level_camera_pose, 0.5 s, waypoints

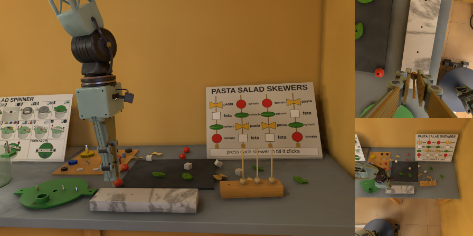R -203 304 770, 2 100 0, -14 0 -99, 14. Base. Camera 404, -1 21 98, 100 6 0
R449576443502600500486500401014 B500500500

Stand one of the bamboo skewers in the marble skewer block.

R446577442500600500486500401000
